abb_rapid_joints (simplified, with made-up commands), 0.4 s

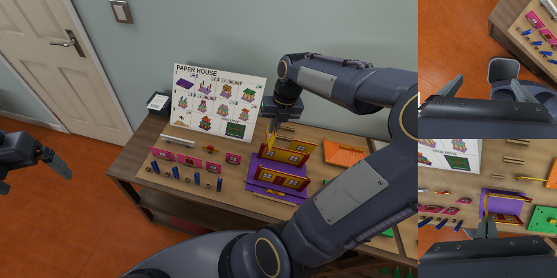R joints 1 7 -11 100 -20 70 15, 390 -350 254, 0 0 -100, -36 -93 0, 2. L joints -17 -8 -8 100 -21 91 9, 324 278 362, 0 0 -100, 0 -100 0, 110. Torso joints 478. Base. Camera 45 -22 726, 60 -18 -78, -29 -96 0
T_ROB_R: MoveAbsJ [1.3,6.5,-11.2,100.1,-19.7,70.3,15.1], v10, fine, tool0;
T_ROB_R: g_MoveTo 2.1;
T_ROB_L: MoveAbsJ [-16.8,-7.9,-7.6,100.0,-20.9,91.3,9.4], v10, fine, tool0;
T_ROB_L: g_MoveTo 110.0;
Set_torso [478.0];
Set_base [0.0,0.0,0.0];

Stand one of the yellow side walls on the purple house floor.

T_ROB_R: MoveAbsJ [0.4,6.2,-11.7,106.5,-20.2,64.7,29.4], v100, fine, tool0;
T_ROB_R: g_MoveTo 0.1;
